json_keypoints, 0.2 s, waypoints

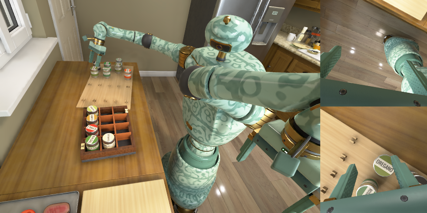R 565 -580 120, 34 17 -93, 43 -90 -1, 61. L 348 451 338, 0 0 -100, 0 -100 0, 110. Base. Camera 651 509 649, -39 -68 -63, -91 40 13
{"right": {"points": [524.7, -600.5, 231.5, 548.0, -543.9, 120.6, 582.7, -617.0, 120.1]}, "left": {"points": [348.3, 451.2, 458.4, 348.1, 386.4, 338.3, 348.3, 516.4, 338.5]}, "base": [0.0, 0.0, 0.000]}

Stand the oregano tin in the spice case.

{"right": {"points": [524.5, -617.3, 215.9, 548.2, -561.9, 104.6, 582.4, -635.2, 104.8]}, "left": {"points": [348.6, 451.6, 458.2, 348.4, 386.8, 338.1, 348.5, 516.8, 338.3]}, "base": [0.1, 0.1, 0.000]}
